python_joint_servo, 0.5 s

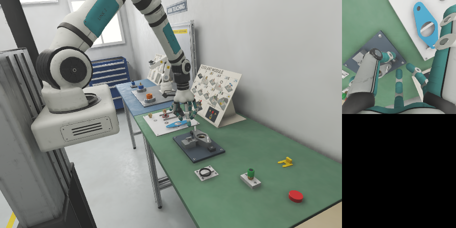R joints -28 42 110 -1 29 26, 498 230 92, 0 -1 -100, 100 4 0, 37, tips 0 -26 146, 112 -37 129, 15 22 147, -16 22 147, -112 -36 130. Torso joints 831. Base. Camera 161 -628 515, 27 88 -40, 94 -33 -11
arm.servo_j([-0.485, 0.725, 1.912, -0.014, 0.503, 0.461])
arm.gripper.move(0.037)
arm.move_thumb(0.000, -0.026, 0.146)
arm.move_index(0.112, -0.037, 0.129)
arm.move_middle(0.015, 0.022, 0.147)
arm.move_ring(-0.016, 0.022, 0.147)
arm.move_little(-0.112, -0.036, 0.130)
torso.move(0.831)
base.move(0.000, 0.000, 0.000)

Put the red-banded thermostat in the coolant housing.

arm.servo_j([-0.718, 0.813, 1.713, -0.002, 0.613, 0.683])
arm.move_thumb(0.000, -0.027, 0.146)
arm.move_index(0.112, -0.036, 0.130)
arm.move_middle(0.016, 0.022, 0.147)
